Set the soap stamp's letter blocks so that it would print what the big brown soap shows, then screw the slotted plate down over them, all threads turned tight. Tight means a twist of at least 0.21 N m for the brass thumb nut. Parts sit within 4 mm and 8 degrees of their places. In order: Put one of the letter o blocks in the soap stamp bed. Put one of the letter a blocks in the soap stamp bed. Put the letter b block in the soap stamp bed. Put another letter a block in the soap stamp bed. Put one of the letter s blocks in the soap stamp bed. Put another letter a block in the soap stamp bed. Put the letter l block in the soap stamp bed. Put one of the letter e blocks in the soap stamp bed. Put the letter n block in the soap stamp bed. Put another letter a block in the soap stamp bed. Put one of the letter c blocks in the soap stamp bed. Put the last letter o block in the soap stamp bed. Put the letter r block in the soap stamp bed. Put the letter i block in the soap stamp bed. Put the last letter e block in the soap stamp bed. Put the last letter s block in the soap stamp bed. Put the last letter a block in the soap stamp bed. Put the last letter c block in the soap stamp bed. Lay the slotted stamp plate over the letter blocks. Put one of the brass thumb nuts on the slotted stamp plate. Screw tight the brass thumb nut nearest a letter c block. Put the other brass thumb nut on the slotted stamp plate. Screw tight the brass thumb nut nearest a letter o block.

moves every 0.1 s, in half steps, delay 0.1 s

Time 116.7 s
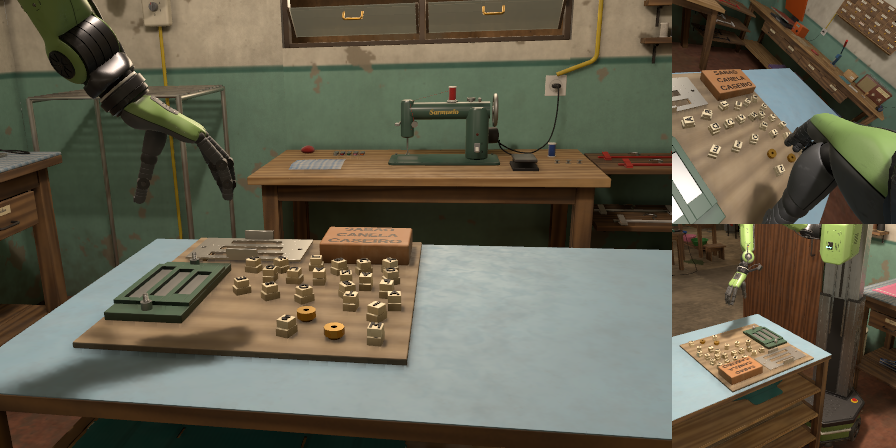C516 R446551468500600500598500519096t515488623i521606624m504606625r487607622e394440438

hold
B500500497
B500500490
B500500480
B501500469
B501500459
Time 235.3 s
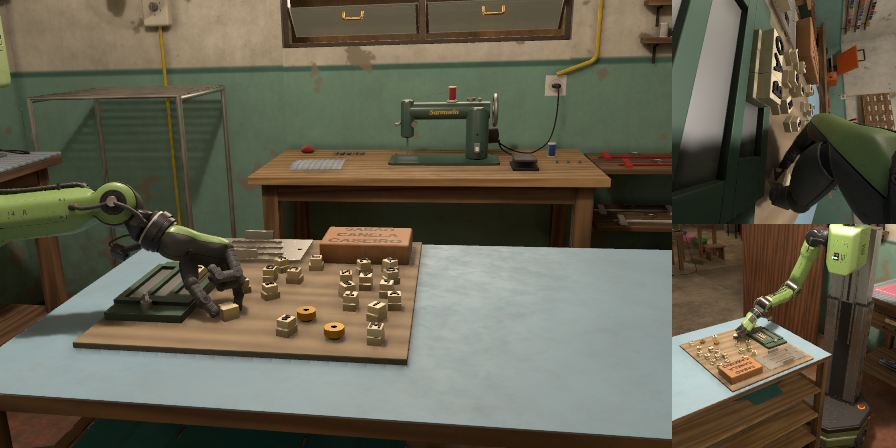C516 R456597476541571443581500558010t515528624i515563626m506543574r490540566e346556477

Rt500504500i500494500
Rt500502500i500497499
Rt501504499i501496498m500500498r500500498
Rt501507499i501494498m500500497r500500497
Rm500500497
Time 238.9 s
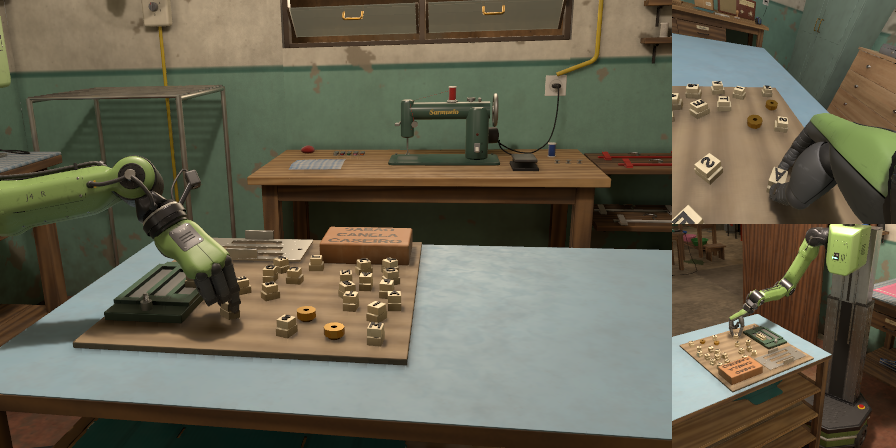C516 R457595474524595520564500423008t515529625i516560626m506543568r490541561e356553473

hold
Rt500504499i500495499
Rt500501500i500498500
Rt500499500i500501500
Rt500498500i500502500
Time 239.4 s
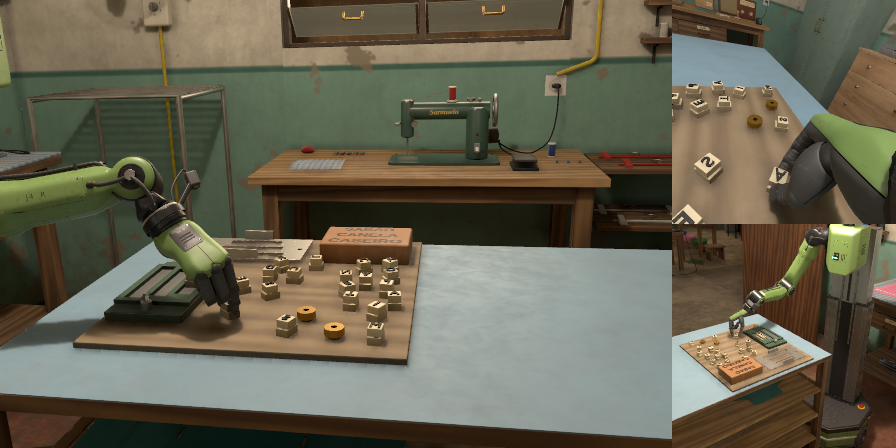C516 R457595474524595520564500424009t515528625i516561626m506543568r490541561e356553473

R500500500t500497500i500504500
Rt500496500i499505500
Rt500493500i499511499m500500502r500499502
Rt500496499i499507499r500499503
Rt500499499i500504499m500500502r500499504
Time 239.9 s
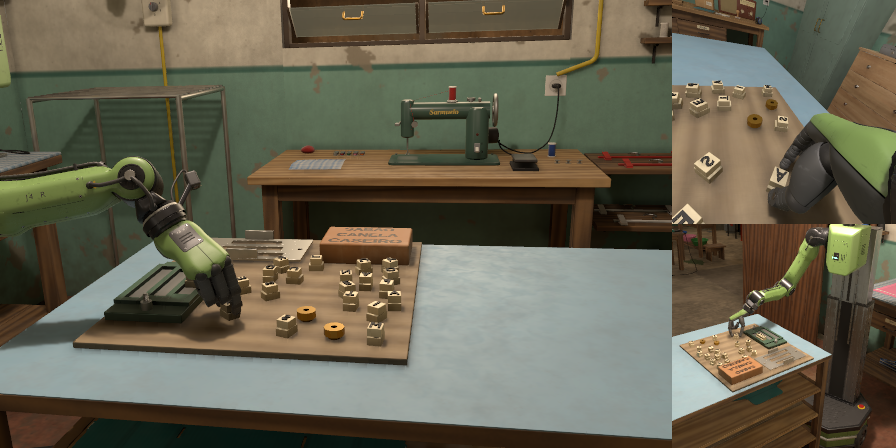C516 R457595474524595520564500424020t515522625i515571626m506543570r490540563e355553473

Rm500500502r500500503
Rm500500502
Rm500500502
Rm500500502
R500494500m500500502
R500486500
R500478500498500500500
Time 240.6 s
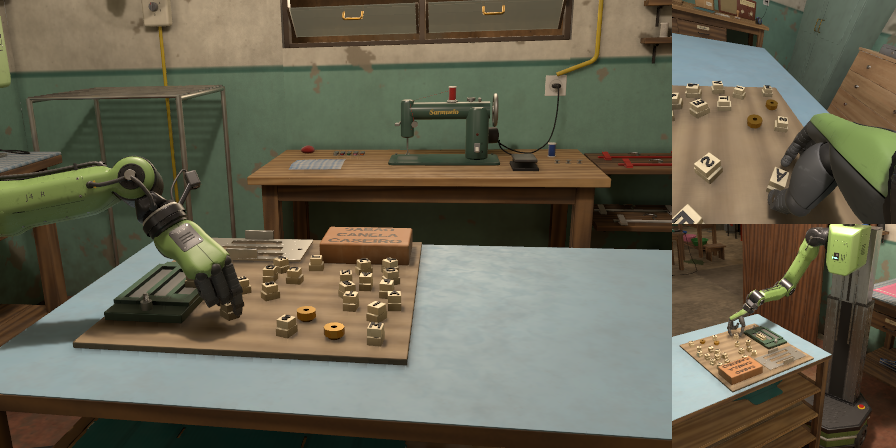C516 R457595474524595520564499423020t515523624i515571625m507543573r490540566e356553473

R500470500498500500500
R500456502496502500500
R500452502494502504500
R504468504485486519500
R508492506475470529500
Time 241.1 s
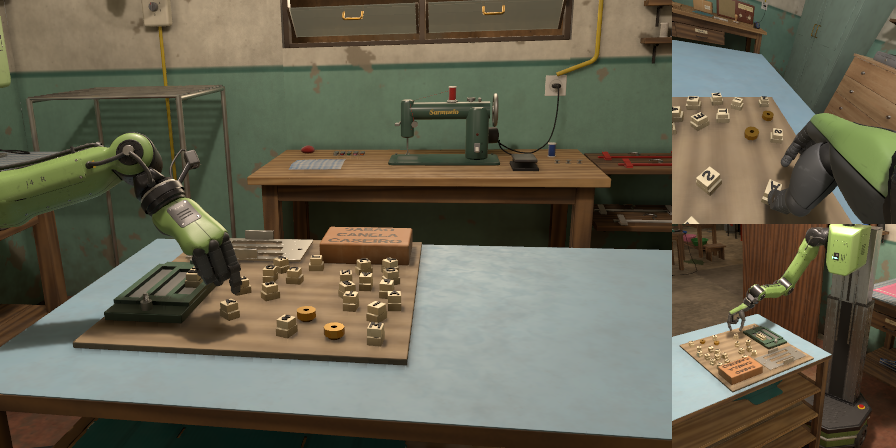C516 R457585474522596515564498424020t515523624i515571625m507543574r490540566e359552472

R506518506481470523500
R502534502490482510500
R498528500498492504500
hold
hold
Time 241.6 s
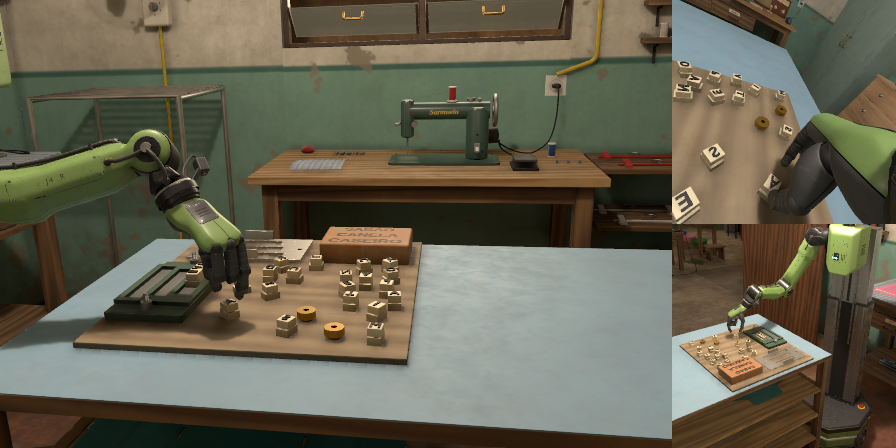C516 R458590474506600507577500437020t515523624i515571625m507543574r490540566e363552475

hold
R502484500494494504500t500501500i500499500
R502470502488484509500t500504500i500496500m500500499r500500498
R504472506481468513500t500500501i500499500m500500501r500500501
R502486508473452515500t500503500i500496500m500500499r500500499
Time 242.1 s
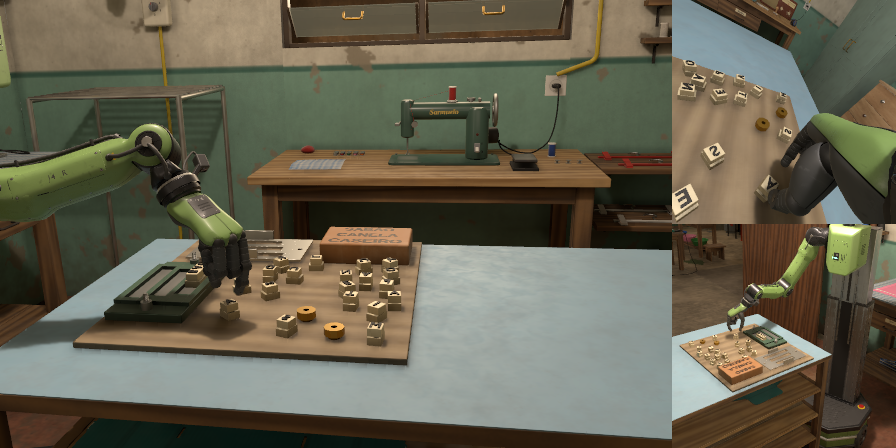C516 R458586474501600501582500443017t515525624i515569625m507543573r490540565e365552476

R502496508469446514500t500501500i500499500m500501501r500500501
R502498506469444512500t500504499i500496499m500501500r500500499
R500500508468444508500t500501500i499500500m500500501r500500501
R496504508466444506500i500501500
R494508508466444502500
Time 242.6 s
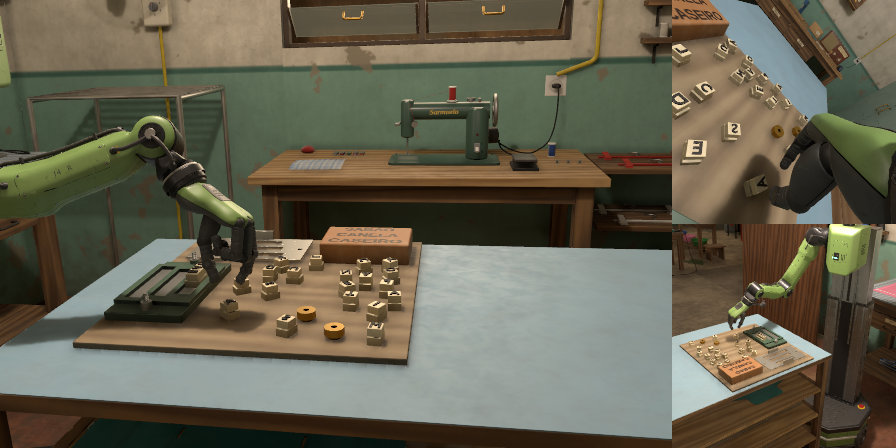C516 R458585475498596471599499490014t515527624i515567625m507543574r490540566e363553477

R496510508468446498500t500499500
R496520506474458497500
R496528504484472497500
R498522502492486498500
hold
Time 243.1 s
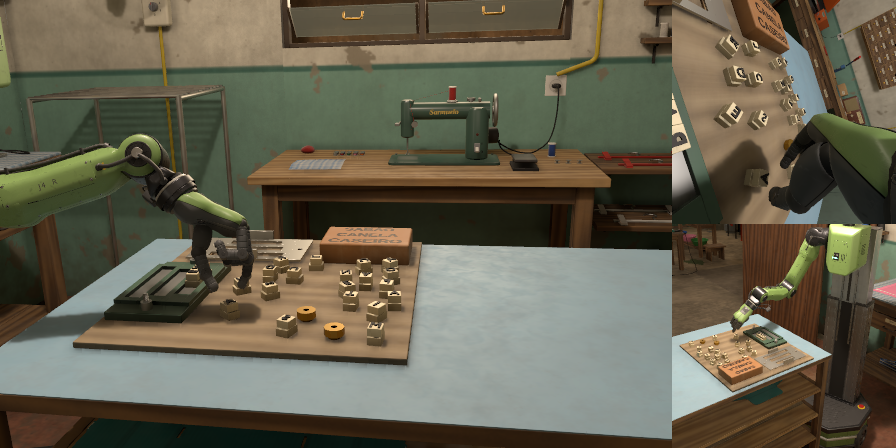C516 R458589475514587452596500527015t515526624i515568625m507543574r490540566e357555477

R500502500
hold
R500502500498498498500
R498504502488482495500
R494510502476466491500
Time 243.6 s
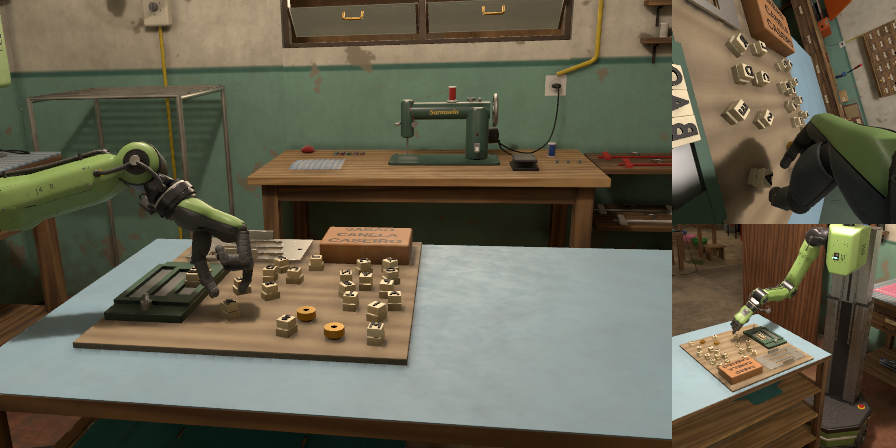C516 R458590475518584450594500533015t515526624i515568625m507543574r490540566e355555477

R492514502469458485500
R492518502471458483500
R494522502479472487500
R498526500490486492500
R500520502
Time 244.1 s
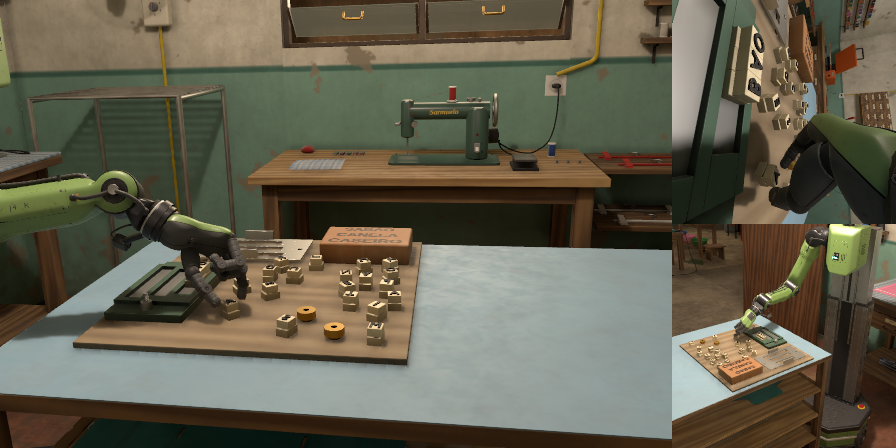C516 R457594475543570442581500559015t515526624i515568625m507543574r490540566e347556476

R500508502500498500500
R500500502500500500500
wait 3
Rt500505500i500497500
hold
Ri500496500
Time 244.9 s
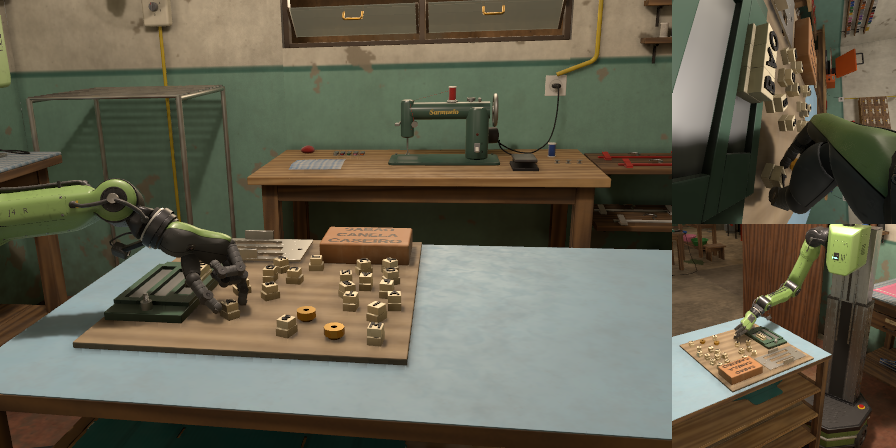C516 R457595476543569442580500560012t515528624i515567625m507543574r490540566e347556476

Rt500504500i500496500
Ri500496500
Rt500499500i500496500
Rt500502499i500498499m500500499r500500499
Rm500500498r500500498
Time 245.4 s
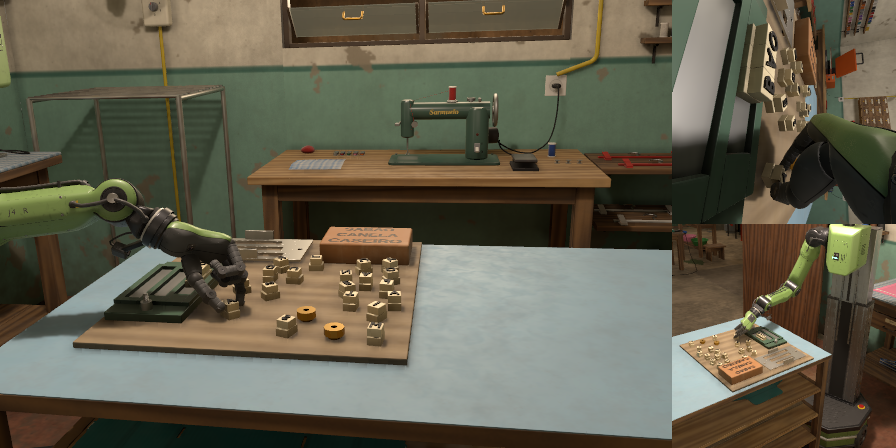C516 R457595476543569442580500560008t515530625i515563626m507543574r490540566e347556476

Rt500505499i500498499m500500497r500500497
hold
hold
R504498498514520509500
R506498498529538519500
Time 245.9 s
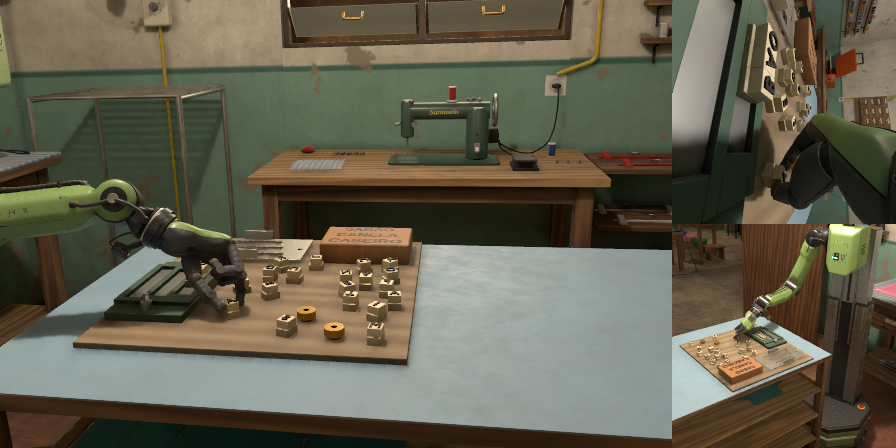C516 R457595475542570443581500558007t515532624i515564625m507543571r490540563e348556476

R508496498535548518500
R508498498537550516500
R506498496537552512500
R504498494536552508500
R504498494534554502500
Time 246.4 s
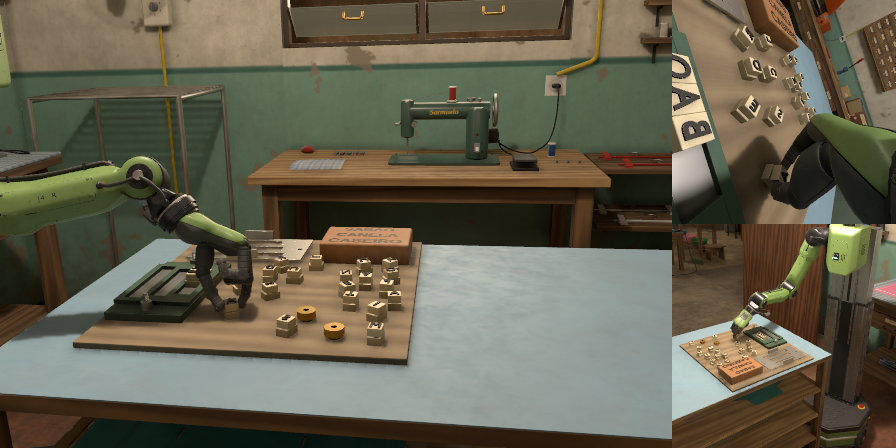C516 R458595475507591459599500517007t515532624i515564625m507543571r490540563e359555479

R504498494534554500500
R502498494532554496500
R502498492532554494500
R500498492532554490500
R498498492531554486500
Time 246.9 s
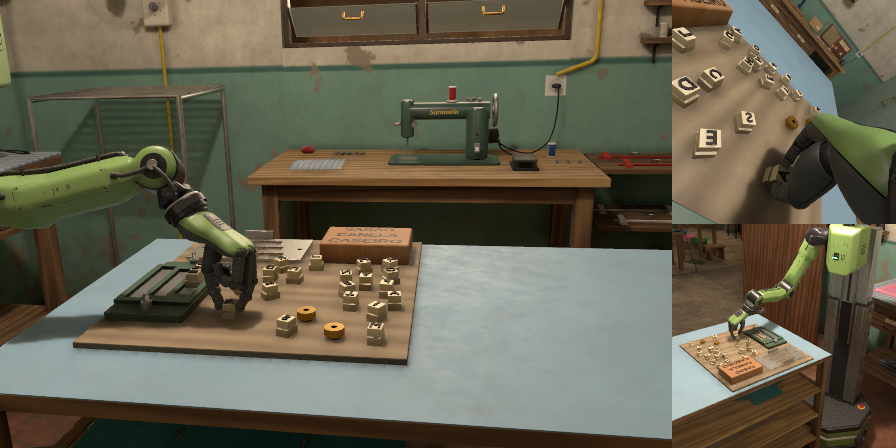C516 R458595475496599488595500467007t515532624i515564625m507543571r490540563e363553478

R496500494531552482500
R496502494531550478500
R494502494533548472500
R494502496531542471500
R496500498521524481500
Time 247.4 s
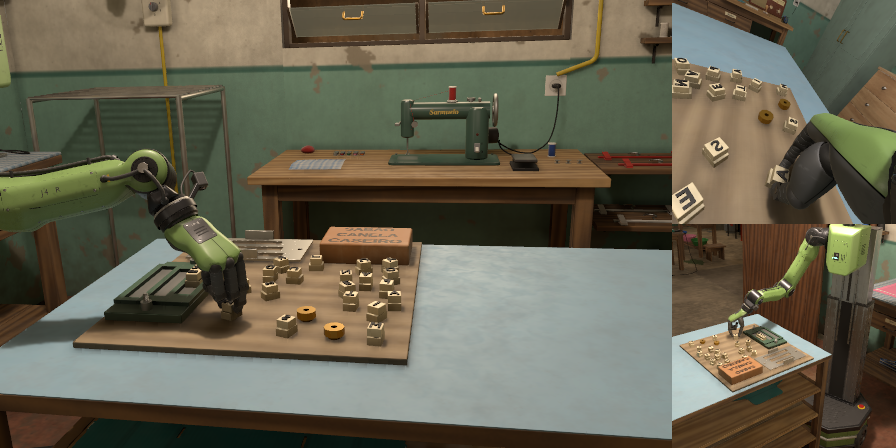C516 R458595474517597516570499429007t515532624i515564625m507543571r490540563e357553474

R498500500
hold
R500500500500500500500
hold
Rt500502500m500500499
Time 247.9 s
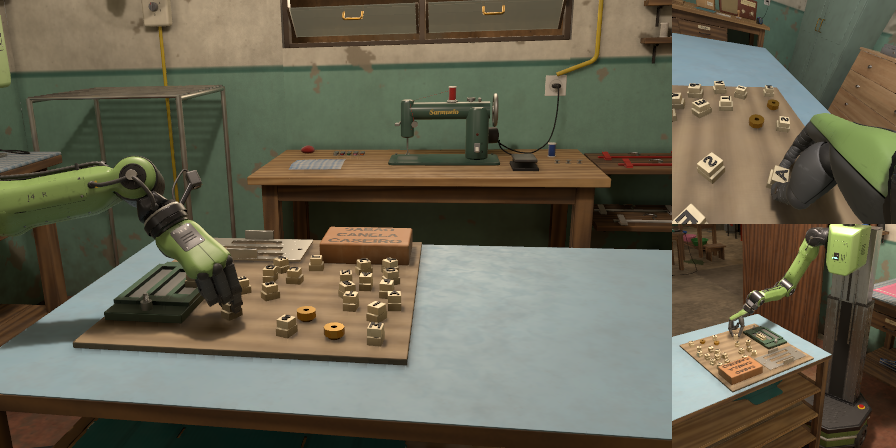C516 R458595474524595520565500424007t515532624i515564625m507543571r490540563e356553473

Rt500501500i500499500
Rt500499500i500501500m500500501
Rt500498500i500502500m500500501
Rt500497500i500503500
Ri500503500
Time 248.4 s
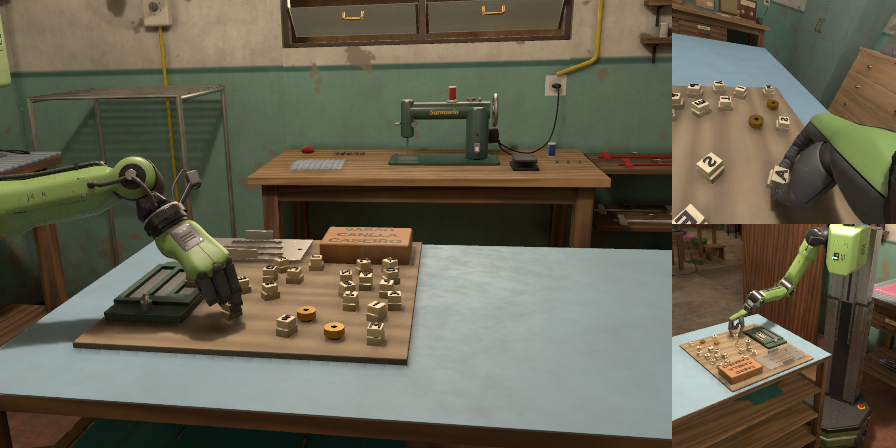C516 R458595474524595520565500424010t514530624i515565625m507543572r490540563e356553473

Rt501497500i500502500m500500501r500500501
Rm500500502r500500502
hold
Rt500499500r500500502
R500498500m499500501
R500492500
R500486500496498502500
